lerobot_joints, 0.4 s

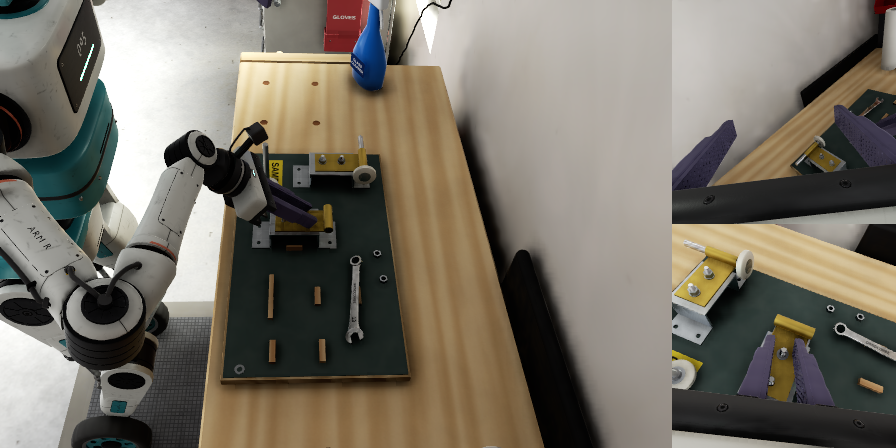R joints 76 50 -89 131 -145 73 74, 499 -130 958, 68 17 -71, 25 -97 0, 24. L joints 56 48 -10 134 -109 83 17, 476 154 1256, 76 -55 -34, -62 -77 -15, 128. Torso joints 379. Base. Camera 466 -831 1747, 8 65 -76, 100 -6 5
{"right_j1.pos": 76.3, "right_j2.pos": 50.4, "right_j3.pos": -88.7, "right_j4.pos": 131.3, "right_j5.pos": -144.8, "right_j6.pos": 73.0, "right_j7.pos": 73.6, "right_grip.pos": 19, "left_j1.pos": 56.0, "left_j2.pos": 47.6, "left_j3.pos": -10.4, "left_j4.pos": 134.2, "left_j5.pos": -109.5, "left_j6.pos": 82.7, "left_j7.pos": 17.1, "left_grip.pos": 100, "t1.pos": 378.9, "forward.pos": 0.0, "left.pos": 0.0, "turn_left.pos": 0.0}

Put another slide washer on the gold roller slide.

{"right_j1.pos": 80.2, "right_j2.pos": 50.9, "right_j3.pos": -87.3, "right_j4.pos": 132.5, "right_j5.pos": -138.8, "right_j6.pos": 77.6, "right_j7.pos": 76.3, "right_grip.pos": 19, "left_j1.pos": 55.9, "left_j2.pos": 47.6, "left_j3.pos": -10.4, "left_j4.pos": 134.2, "left_j5.pos": -109.5, "left_j6.pos": 82.6, "left_j7.pos": 17.2, "left_grip.pos": 100, "t1.pos": 379.5, "forward.pos": 0.1, "left.pos": 0.0, "turn_left.pos": 0.0}
